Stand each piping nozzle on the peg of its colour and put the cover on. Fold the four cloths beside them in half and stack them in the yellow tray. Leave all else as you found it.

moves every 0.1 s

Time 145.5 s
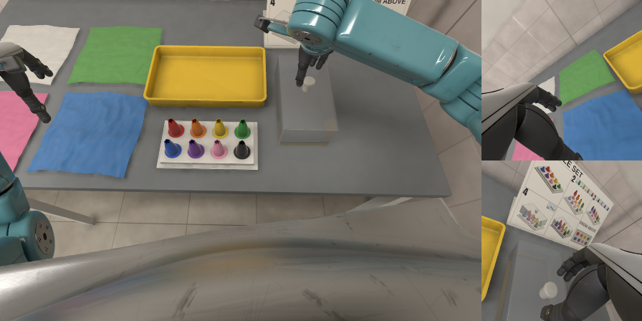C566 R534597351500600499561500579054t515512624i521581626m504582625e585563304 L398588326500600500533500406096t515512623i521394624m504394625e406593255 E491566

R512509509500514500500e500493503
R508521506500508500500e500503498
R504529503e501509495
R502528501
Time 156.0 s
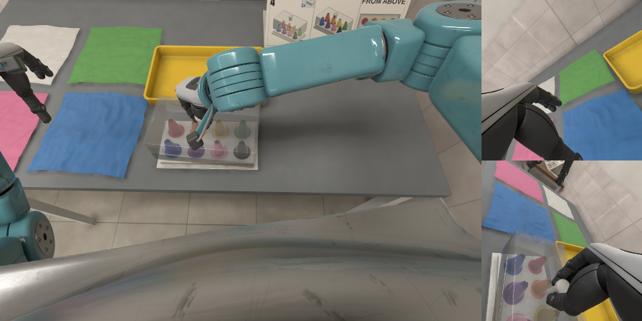C566 R473602321500600505431497572013t516531624i521557626m504560625e563552315 L398588326500600500533500406096t515512623i521394624m504394625e406593255 E491566

hold
R500499500
Rt501523491
hold
hold
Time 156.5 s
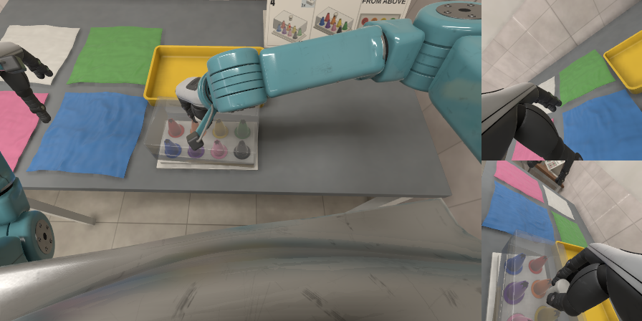C566 R473602321500600505431497572013t516531624i521557626m504560625e563552315 L398588326500600500533500406096t515512623i521394624m504394625e406593255 E491566

hold
hold
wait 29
R500499499500499501500
R500499499501498501500
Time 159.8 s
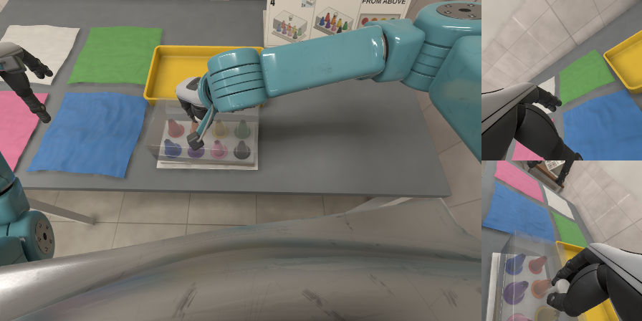C566 R473602321500600505430496572013t516531624i521557626m504560625e563552315 L398588326500600500533500406096t515512623i521394624m504394625e406593255 E491566

hold
R501499500500498500500t501522492m500489494
R501499500500498500500
R500499500500498501500
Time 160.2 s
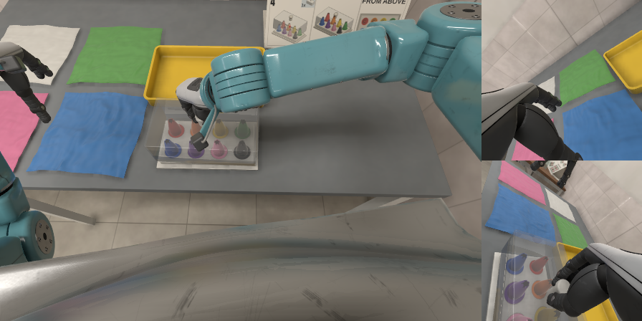C566 R473602321499600505428496570012t515531624i521557626m503560625e564552315 L398588326500600500533500406096t515512623i521394624m504394625e406593255 E491566

R500499499500498501500
R500499499500498500500
hold
hold
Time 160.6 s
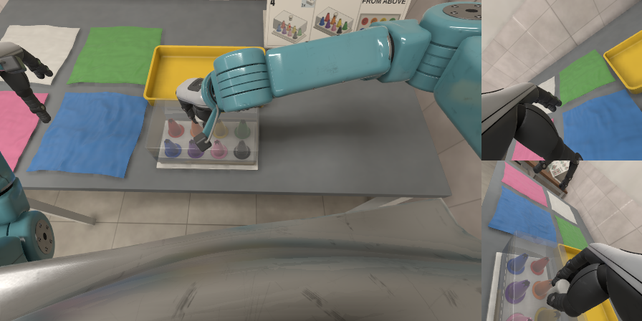C566 R473602321498600505427495568012t515531624i521557626m503560625e565552315 L398588326500600500533500406096t515512623i521394624m504394625e406593255 E491566

hold
hold
hold
hold
hold
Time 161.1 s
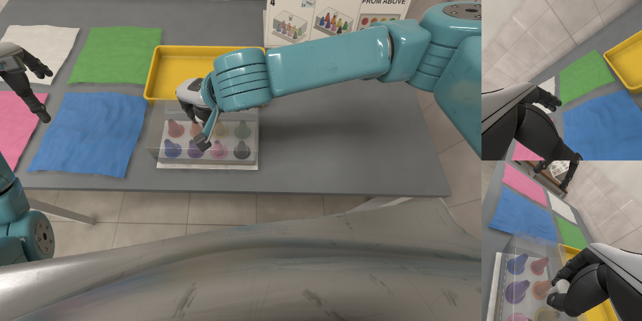C566 R473602321498600505427495568012t515531624i521557626m503560625e565552315 L398588326500600500533500406096t515512623i521394624m504394625e406593255 E491566

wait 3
R500500500
R500501500500499500500
R500503500
R500504500
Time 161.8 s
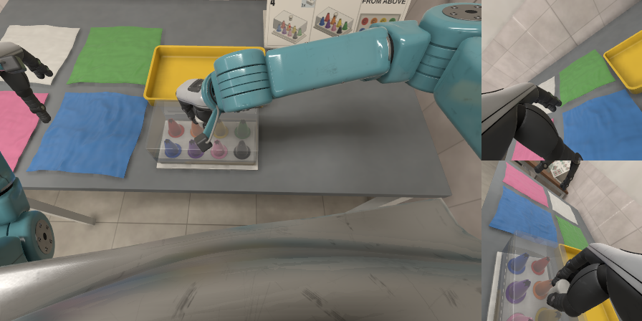C566 R473603321498600505426495567012t515531624i521557626m503560625e565552315 L398588326500600500533500406096t515512623i521394624m504394625e406593255 E491566

R500504500
R500504500
R500505500
R500505499
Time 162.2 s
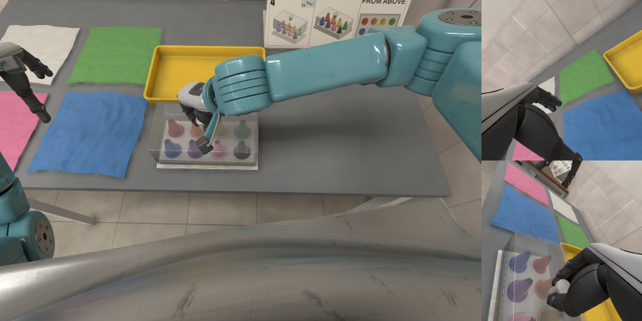C566 R473605321498600505426495567012t515531624i521557626m503560625e565554315 L398588326500600500533500406096t515512623i521394624m504394625e406593255 E491566

R500505499
R500504500
R500503500
R500502500
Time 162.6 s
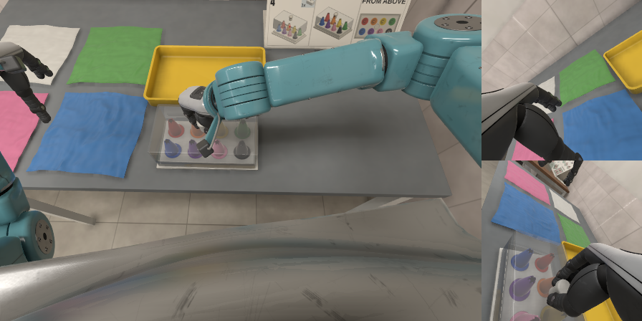C566 R473608321498600505426495567012t515531624i521557626m503560625e565555314 L398588326500600500533500406096t515512623i521394624m504394625e406593255 E491566

hold
hold
R500502500
hold
Rt500522493i499486494
R500503500
hold
R501503499
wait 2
Rt500512497i500493498m501495498
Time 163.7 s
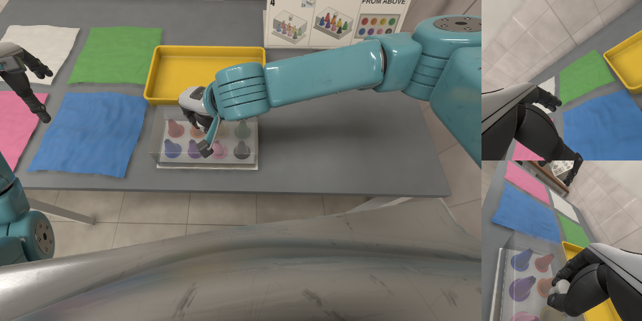C566 R473608321498600506426495567013t514530624i521556625m503560624e565555314 L398588326500600500533500406096t515512623i521394624m504394625e406593256 E491566

Rt501500500i500500501m500499500
Rt500499500i500501500m500501500
Rt500498500i499501500m500501500
Rt500498500i500502499m500502500
Rt500497500i500503500m500503500
Rt500491500i500513499m500509500
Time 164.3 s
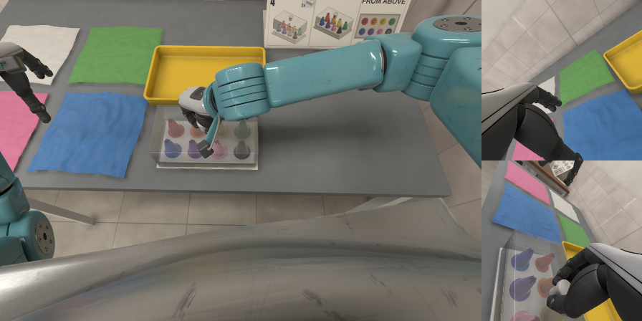C566 R473608321498600505426495567018t514529624i521560626m503563625e565555314 L398588326500600500533500406096t515512623i521394624m504394625e406593256 E491566

R500502500t501484500i500518499m501514500
Rt501477499i500519499m501516500
Rt501478499i500511500
Rt501483499
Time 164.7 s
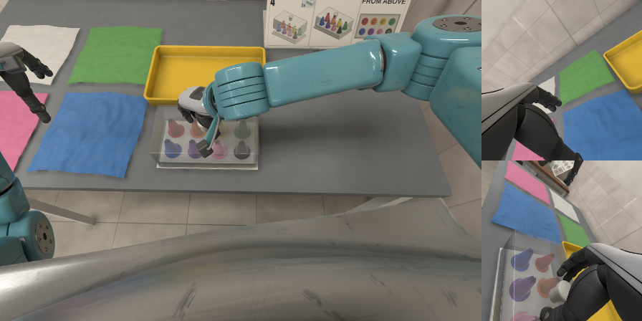C566 R473608321498600505426495567054t515510624i521579625m504579625e565555314 L398588326500600500533500406096t515512623i521394624m504394625e406593256 E491566

Rm500501500
hold
Rt500500501
Rt500502501
Rt500504501
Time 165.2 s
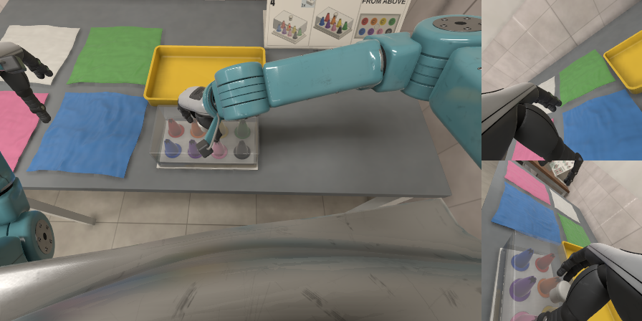C566 R473608321498600505426495567062t516503624i521580625m504580625e565555314 L398588326500600500533500406096t515512623i521394624m504394625e406593256 E491566

Rt500505500
Rt500506500
Rt500507500
Rt500505500i500501500m500501500
R500501501i500501500
R500499501t500506500
Rt499506501
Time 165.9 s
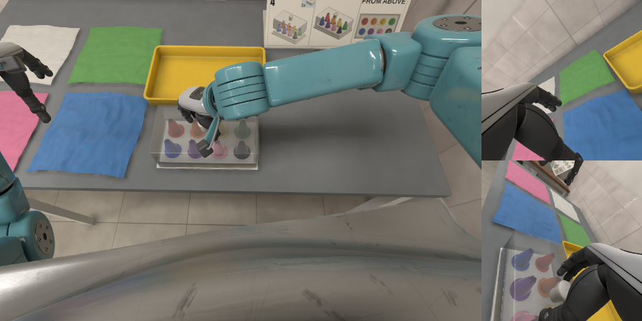C566 R473608321499600505426496567057t516509624i521581625m504581625e565555314 L398588326500600500533500406096t515512623i521394624m504394625e406593255 E491566

hold
Rt500501500
hold
hold
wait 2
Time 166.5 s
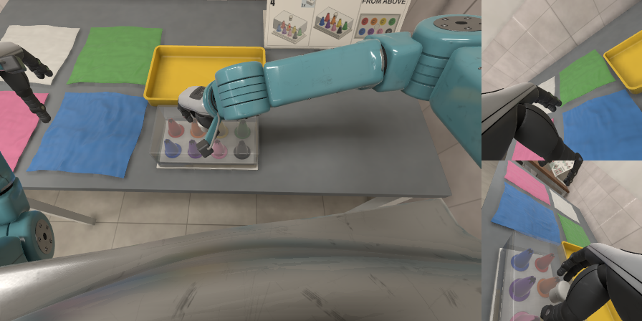C566 R473608321498600505426495567053t515513624i521581625m504581625e565555314 L398588326500600500533500406096t515512623i521394624m504394625e406593256 E491566

R500490500e501491503
R501480500
R503477503500503500500
R504480506500508500500
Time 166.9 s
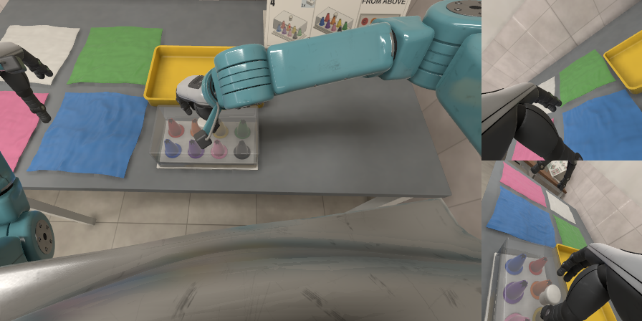C566 R474600322498600505428495569053t515513624i521581625m504581625e565551315 L398588326500600500533500406096t515512623i521394624m504394625e406593256 E491566

R505487508499512500500
R505494509499514500500
R506498510499515500500
R507499511499515500500
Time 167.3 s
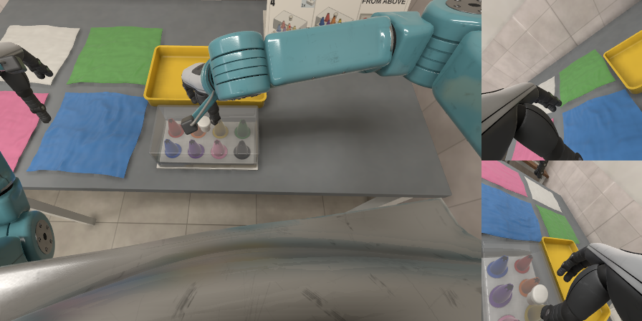C566 R476598326499600504444496583053t515513624i521581625m504581625e564551316 L398588326500600500533500406096t515512623i521394624m504394625e406593255 E491566

R507499511498515500500
R507499511498515500500e496498501
R507499511499515500500
R507498510499515500500
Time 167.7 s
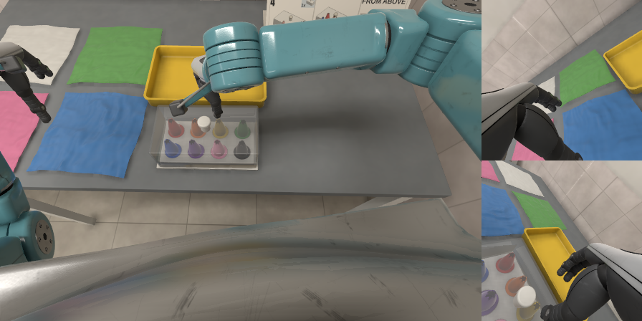C566 R479597330500600502461498592053t515513624i521581625m504581625e562550316 L398588326500600500533500406096t515512623i521394624m504394625e406593255 E491566

R506499509499514500500
R505499508499512500500
R504499506500509500500
R503499505500506500500
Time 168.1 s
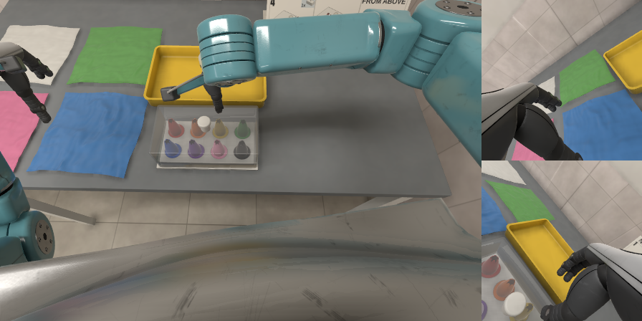C566 R482596333500600501479499598053t515513624i521581625m504581625e560551316 L398588326500600500533500406096t515512623i521394624m504394625e406593255 E491566

hold
hold
R500500500500500500500
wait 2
B502505498
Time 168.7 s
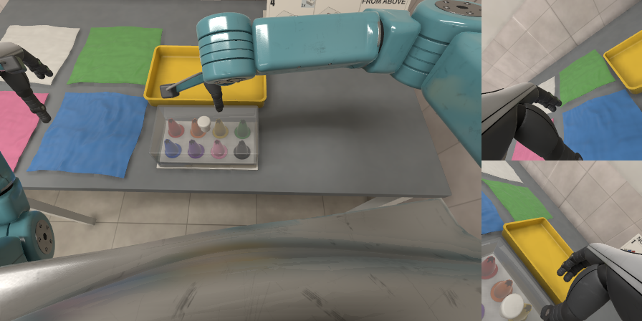C566 R482596334500600500481499598053t515513624i521581625m504581625e560551316 L398588326500600500533500406096t515512623i521394624m504394625e406593255 E491566

B505515495
B508526492
R497501500 B511536489
B514544487
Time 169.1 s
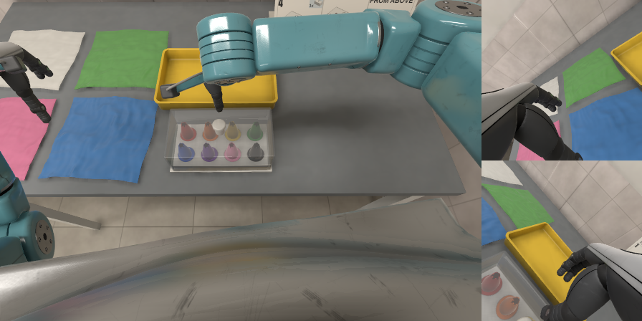C566 R482596334499600501481499598053t515513624i521581625m504581625e560551316 L398588326500600500533500406096t515512623i521394624m504394625e405593256 E491566

B516551485
B518556483
B519559482
B520561481
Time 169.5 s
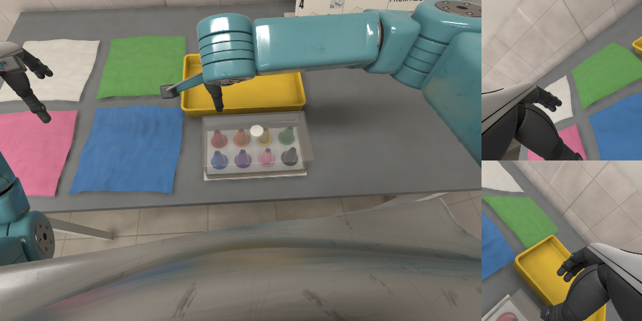C566 R482597334499600501481499598053t515513624i521581625m504581625e560551316 L398588326500600500533500406096t515512623i521394624m504394625e406593256 E491566

B520561481
B519559482
B517555484
B516549485
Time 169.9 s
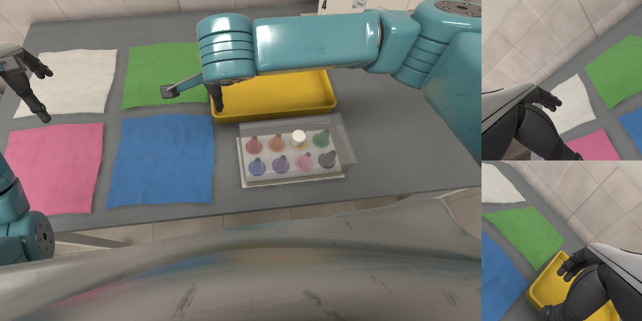C566 R482597334500600501481499598053t515513624i521581625m504581625e563551316 L398588326500600500533500406096t515512623i521394624m504394625e409593255 E491566

B514542487
B511534489
B507524492
B504514496
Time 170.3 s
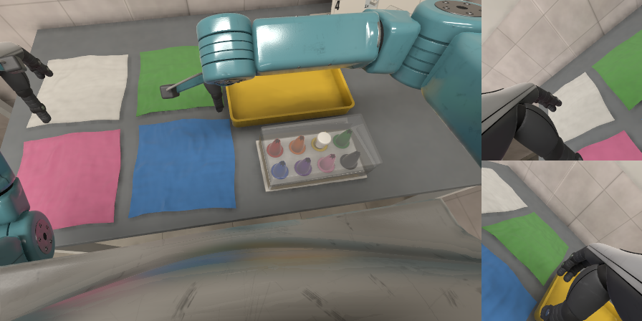C566 R482597334500600500481499598053t515513624i521581625m504581625e561551316 L398588326500600500533500406096t515512623i521394624m504394625e407593255 E491566

hold
hold
hold
hold
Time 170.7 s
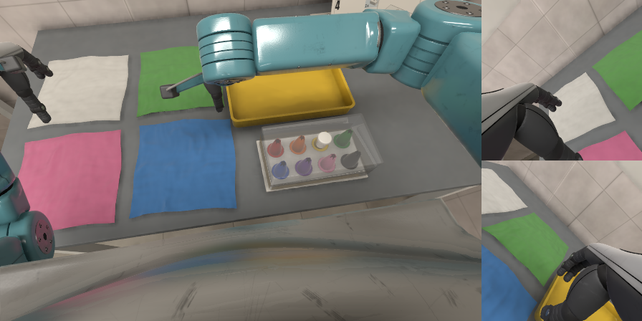C566 R482596334500600501481499598053t515513624i521581625m504581625e560551316 L398588326500600500533500406096t515512623i521394624m504394625e405593255 E491566

hold
R501504496t500498500i500502500m500502500 L506505497500501500500t500497501i500503501m500504500
R502508492500501500500 L513510494500503500500t500491501i500509501m500509500
R502513487500502500500 L520516491500504500500t500488501i500511501m500512500
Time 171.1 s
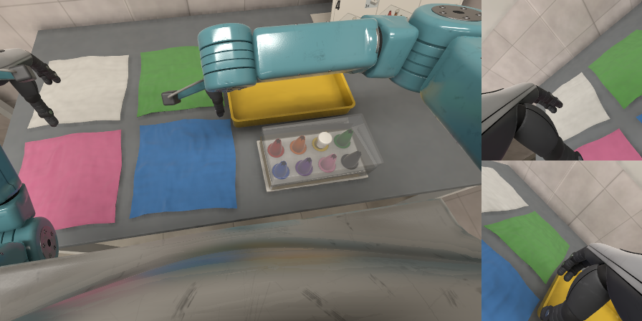C566 R482599332499600501482499598056t515511624i521582625m504583625e560553315 L401591325500600500531500405091t515506624i521401626m504400625e407594253 E491566

R502516484500503500500 L524520489500505500500t500488500i500512500m500512500
R503517482 L526521488500506500500t500489500i500511500m500512500
R503517482500502500500 L527521487500506500500t500489500i500511500m500511500
R503517483499503500500 L527522487500505500500t500488500i500507500m500504500
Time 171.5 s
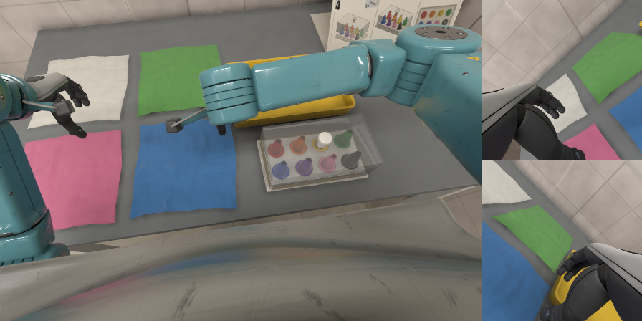C566 R483606324499600501485499599057t515511624i521583625m504583625e560558314 L412600319500600500523500403062t515492624i521415626m504414625e412599244 E491566

R503517483499503499500 L527522488500505500500t500498500i500501500m500501500
R503517483500502499500 L527522488500506500500t500496500i500503500m500502500
R503517483500502500500e497510496 L526522488500506500500t501484498i500512499m500508499
R503518484500503500500e497510495 L526522487500506499500t499500500i500501500m500502500
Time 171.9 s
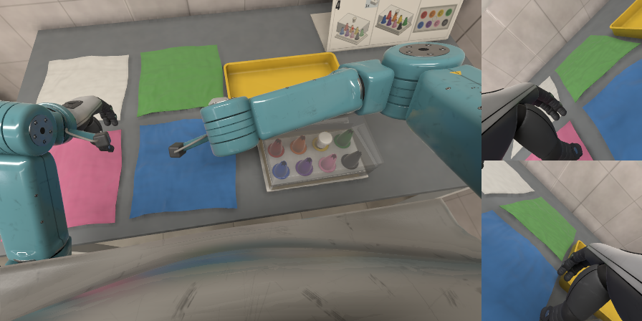C566 R485613317500600500489500599057t515511624i521583625m504583625e559563311 L424609314500600500515500401045t516481624i521423625m504419625e417603234 E491566

R502520486e497512494 L525523487500506499500t500504500
R501521488500501500500e498512494 L522526487500505500500m500498500
R502522490e500511494 L518528488t500504500
R501521493 L512527490
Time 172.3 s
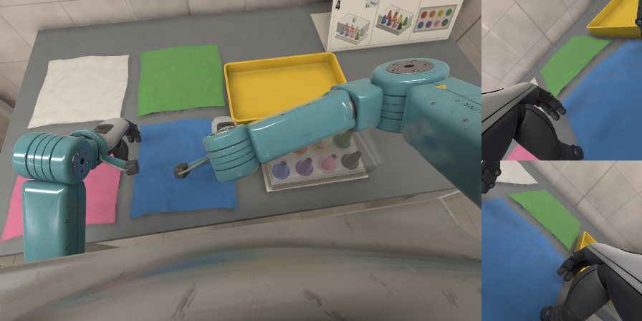C566 R485622312500600500491500600057t515511624i521583625m504583625e558568309 L433620309500600500509500400056t515489624i521417626m504417625e421605223 E491566

R501518495 L508525491
R500514497 L505520493
R500510498 L503514495e495498490
R500505499 L501507498e493498496
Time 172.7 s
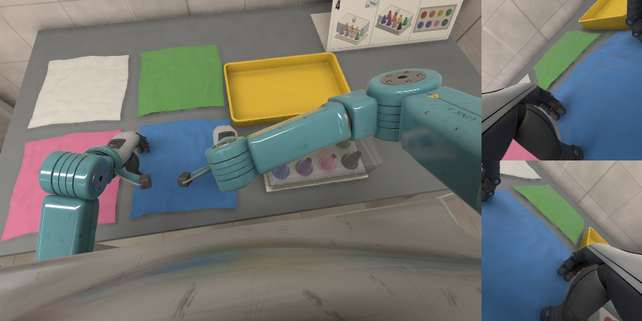C566 R486628311500600500491500600057t515511624i521583625m504583625e558571307 L434628306500600500509500400056t515489624i521417626m504417625e422604216 E491566

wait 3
L500500500
hold
hold
R501501500 L500501500
R500502500 L500502500
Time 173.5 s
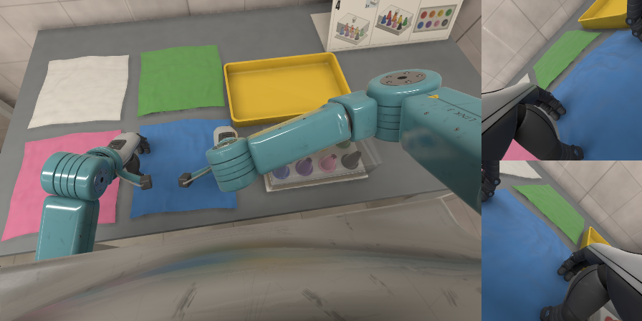C566 R486628311500600500491500600057t515511624i521583625m504583625e558571307 L435628306500600500509500400056t515489624i521417626m504417625e421604215 E491566

R500503500 L500503500
R500503500 L500503500
R500503500 L500503500
R500503500 L500503500
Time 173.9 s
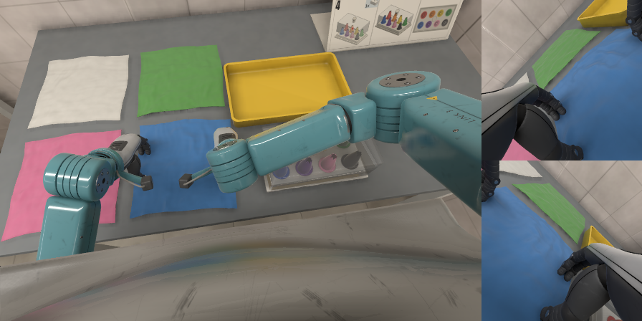C566 R486630311500600500491500600057t515511624i521583625m504583625e558572306 L435630306500600500509500400056t515489624i521417626m504417625e421604215 E491566

R500503500 L500503500
R500503500 L500503500
R500504500 Lm500499501
hold
Rt500500501m501501501
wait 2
Rt500505500i500495500m500495500 Lt500495500i500505500m500505500
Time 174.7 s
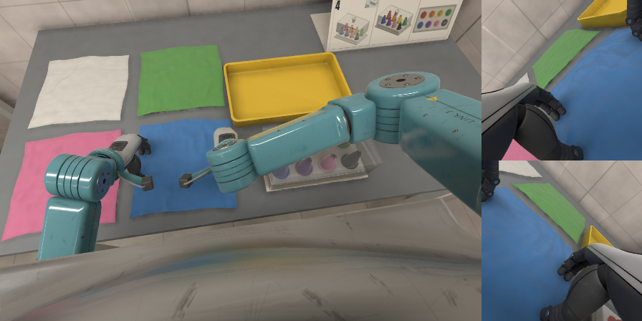C566 R486630311500600500491500600057t515511625i521583625m504582625e558572307 L434630307500600501509501400057t515489624i521417626m504418625e421604215 E491566

R500503500
Ri500495500
Ri500495500m501500500 Lt500495500i500505500m500505500
Rt501500500i500495500m500501500 L500503499i500505500m500505500
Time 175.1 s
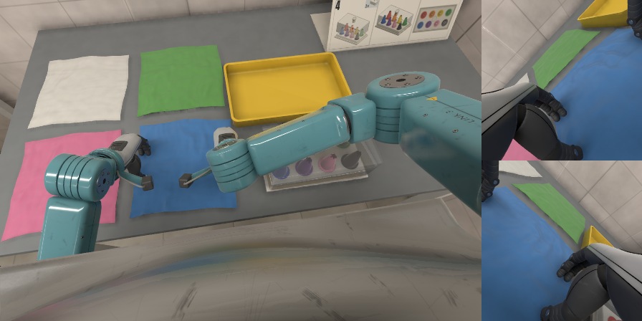C566 R485630311500600500491500600053t515511625i521578625m504581625e558572306 L435630307500600501509501400053t515488624i521421626m504420625e421604215 E491566

R500502500i500495500 Lt500499500i500506500m500505500
R500502500i500495500 Li500506500m500505500
R500503500i500495500 Li500506500m500505500
Ri500495500 Li500507500m500505500
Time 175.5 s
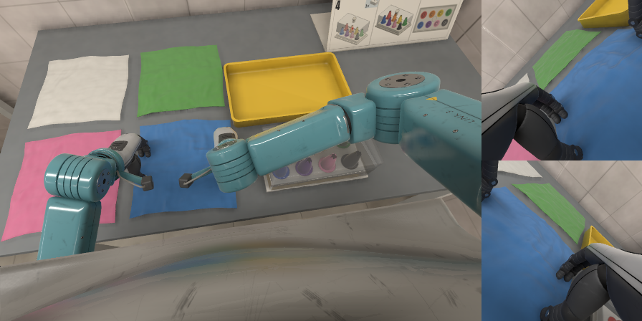C566 R485630311500600500491500600052t515510625i521573626m504582625e558572306 L435630307500600501509501400048t515488624i521426626m504425626e421604215 E491566

Ri500494500 Lt500499500i500507500m500506500
Rt500501500i500499500 Li500503499m500506500
Rt501514499i500491498m500496500 L500503498m500506500
Rt502526496i499484496m500492499 Lm500506500
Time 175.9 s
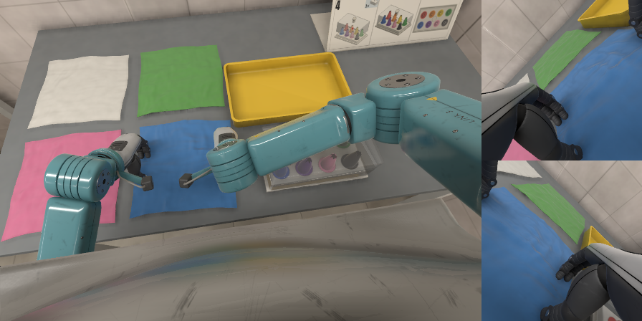C566 R485630311500600500491500600048t515512625i521569625m504581625e558572306 L435630307500600501509501400044t515488624i521429625m504429626e421604215 E491566

Rt503536492i499477493m501488498 Lt500498500m500501499
Rt503533491i499482494m501487497 Lt501486499i500508499m500506498
Rt502521493i500487496m500487498 L500504499t502474495i500516496m500509496
Ri500490497m500489498 Lt503465491i499521493m500512496
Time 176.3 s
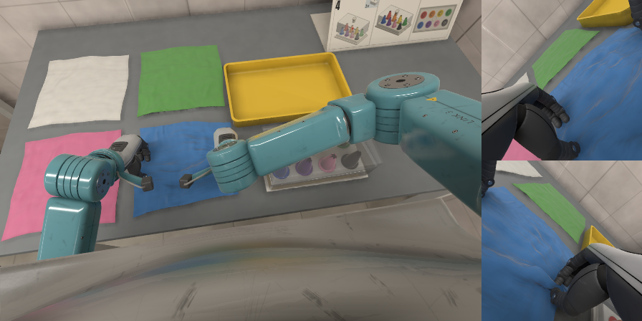C566 R485630311500600501491499600006t517539620i521553621m504567623e558572307 L435630306500600500509500400023t515476623i521440623m504436623e421604215 E491566

R500502499t501514495i500488497m500492499 Lt503467491i499517494m500511497
R500503499t501516494i499486496m500492499 L500501501t502480493i499511496m500509498
R501504499t501518493i499485495m500492499 Li500510497m500507499
R501504499t501519492i498484494m500493499 L500501500t501486495i500512497m500506500
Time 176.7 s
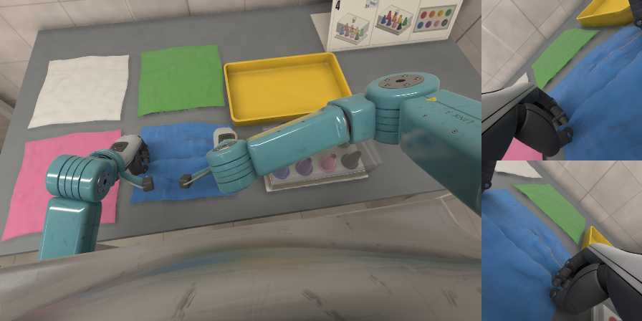C566 R485630311500600501491499600001t517540621i524551623m504559622e558572306 L435630306500600500509500400000t517461620i520447621m504446621e422604215 E491566

R501503499t502521491i497483493m500493499 L500503501t502484494i500514496m501506500
Rt501521491m500495499 L500504500t501482493i499515495m501506499
R501503500t502521491i493484493m500495499 Lt502480492i499516494m501508498
Rt503521491i494481492m500495499 Lt502479491i498517493
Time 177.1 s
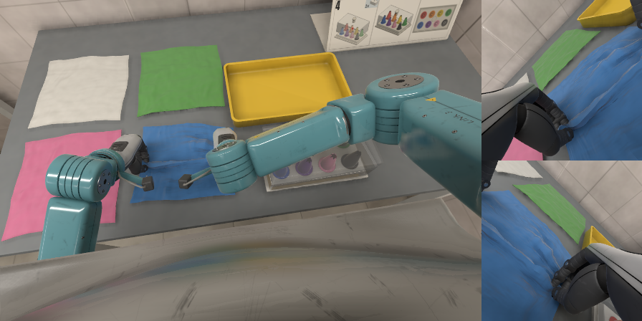C566 R485630311499600500491500600000t514542621i523551625m504555622e558572306 L435630307500600501509501400000t516462621i517448623m505449623e422604215 E491566

Rt504521490i495480491 L500504499t503478490m500508497
Rt504522490i496479490m501494498 L499504499t503477490i502518492m500508497
Rt505523489i496478489m501494498 Lt501476490i498518492m500508497
Rt505524489 L500503499i497519492
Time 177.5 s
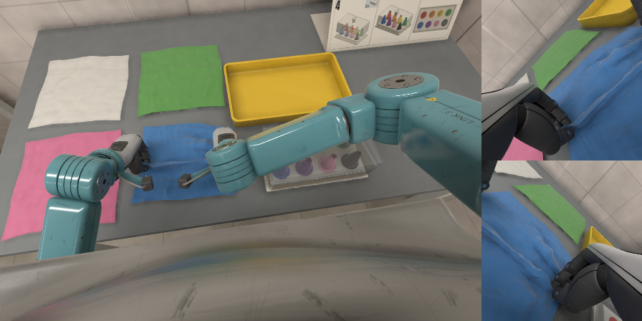C566 R485630311499600501491499600000t514541621i522549625m504554623e558572306 L435630307500600501509501400000t518462622i521448624m505453623e421604215 E491566

R502504500 Lt501475489i498520491m500506497
Rm500494498 Lt501474489m500507497
Rt505525489i496478489 Li498521490m500507497
R502503500t505525488m501493497 Lt501473488i497522490m501506498
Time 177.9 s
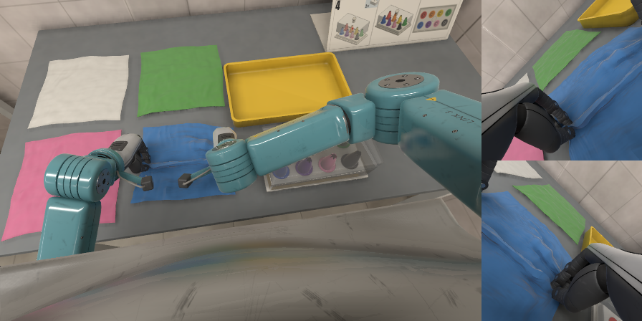C566 R485629311499600501491499600000t514541622i522549625m504554623e558572306 L435630307500600501509501400000t518462623i521448625m504456622e421604215 E491566

Ri496477488m501493497
R502504500t505527488m501492497 L499504499t501472487i497523489m501506497
hold
L500504499
Rt505527487m500491496 L500503499
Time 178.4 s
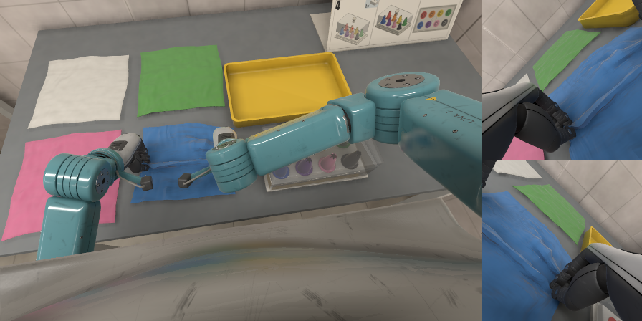C566 R485629311500600500491499600000t514542623i522549625m504554624e558572306 L435629307500600501509501400000t519462623i522449626m506455623e421604215 E491566

R502504500
L500504499i496523488
R502503500
hold
R502504500
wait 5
R502500501 L500500500
R502495502 L500495501
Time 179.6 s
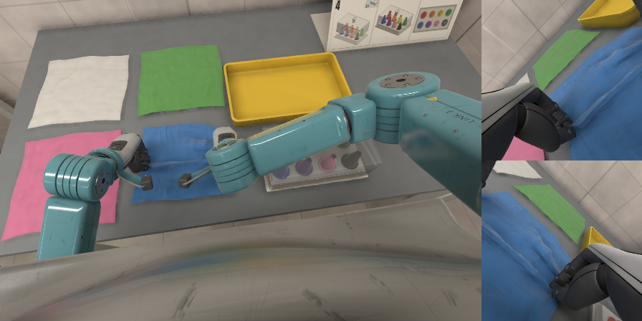C566 R485629311500600500490500600000t513542623i522549625m503554624e558572306 L435629307500600500509500400000t519462623i522449626m506455623e421604215 E491566

R501489504 L500489502499500500500
R500484504 L500484503
R500483504499499500500 L500483504500499500500
R501484505 L500483504
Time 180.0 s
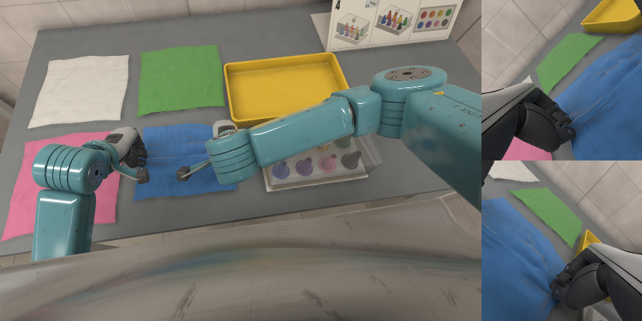C566 R486623312500600500490500599000t513542623i522549625m503554624e559570308 L435623308500600500510500401000t519462623i522449626m506455623e421604219 E491566

R501485504 L500484503499499500500
R500487503500499499500 L500486503
R500490503e499492505 L500490502
R500493502 L500494501
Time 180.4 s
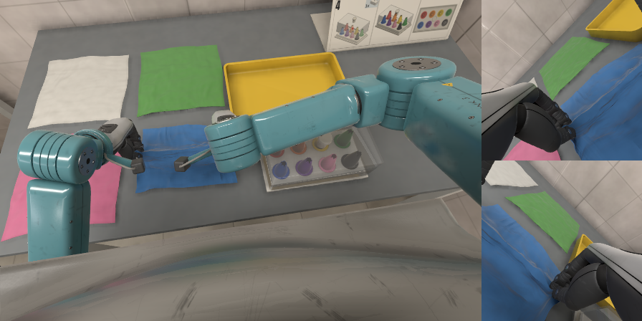C566 R486618314501600499489501599000t513542623i522549625m503554624e559567310 L435618309500600499511499401000t519462623i522449626m506455623e422605224 E491566

L500497501
R500499500
L500500500
hold
hold
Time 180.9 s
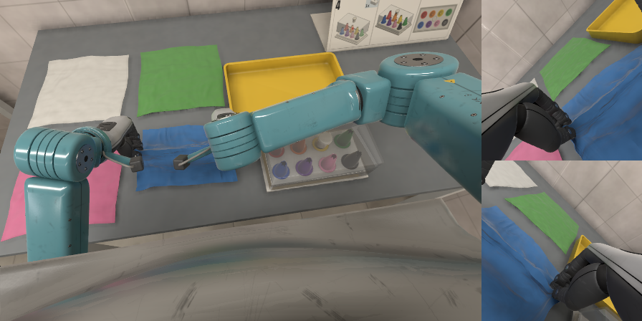C566 R486617314501600499489501599000t513542623i522549625m503554624e559566310 L435616309500600499511499401000t519462623i522449626m506455623e422605225 E491566

R499495503 L499495502e496499505
R499489507 L499489505500499500500e491498512
R498483511500499500500 L498483508e488496519
R498480513 L498479510501499500500e491496523
